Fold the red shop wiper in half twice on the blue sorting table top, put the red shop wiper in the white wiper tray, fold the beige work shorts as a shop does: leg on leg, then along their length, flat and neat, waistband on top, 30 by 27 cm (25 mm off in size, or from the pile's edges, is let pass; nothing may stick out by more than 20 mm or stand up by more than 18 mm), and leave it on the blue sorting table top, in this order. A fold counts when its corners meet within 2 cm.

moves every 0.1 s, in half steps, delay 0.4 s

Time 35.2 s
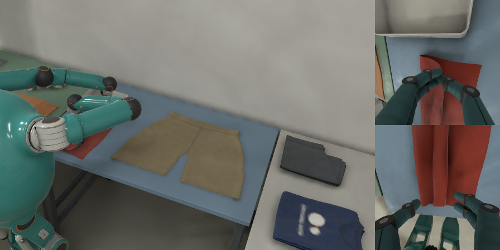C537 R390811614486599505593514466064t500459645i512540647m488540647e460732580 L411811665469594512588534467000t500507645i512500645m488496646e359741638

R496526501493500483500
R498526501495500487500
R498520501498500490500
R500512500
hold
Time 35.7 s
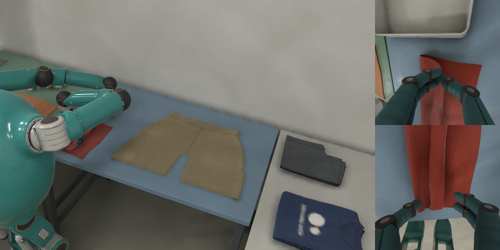C537 R389814615507600497594493466062t500460645i512539647m488539647e448732589 L411811665469594512588534467000t500507645i512500645m488496646e359741638

hold
hold
R502500499
R506500498
R509500496
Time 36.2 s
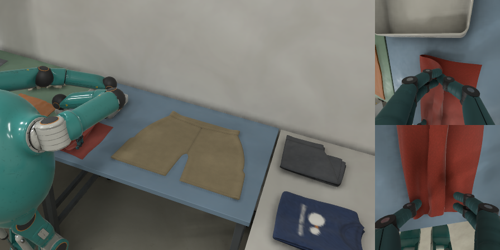C537 R389818615513599496593486466062t500460645i512539647m488538646e446733591 L411811665469594512588533467000t500507645i512500645m488496646e359741639

R513500495
R517500493
R520500492e513490490
R522500491 L500500500501500502500
R522500491
R522502489
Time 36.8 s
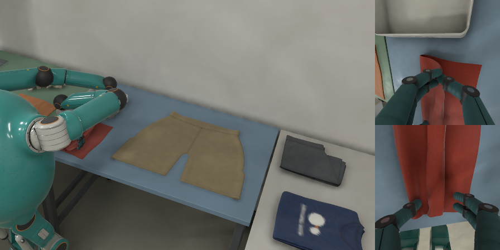C537 R391818615513599496593487466062t500460645i512539647m488538646e448732589 L411811665469594512588533467000t500507645i512500645m488496646e359741639

R522500491
R522500491
R522500491
R522500491
R522500491
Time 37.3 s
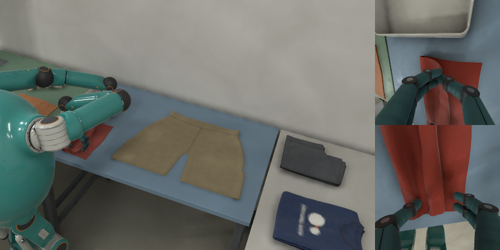C537 R398818612513599496593487466062t500460645i512539647m488538646e453731586 L411811665468594512588534467000t500507645i512500645m488496646e360741638

R522500491497500499500
R523500493
R522500491
R520502492
R519502493
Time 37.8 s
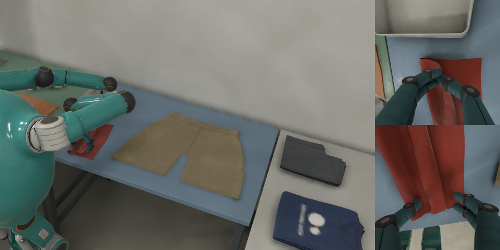C537 R404818610513599495593487466062t500460645i512539647m488538646e458730582 L411811665468594512588534467000t500507645i512500645m488496646e360741638

R515500494
R511500496
R507500497
hold
hold
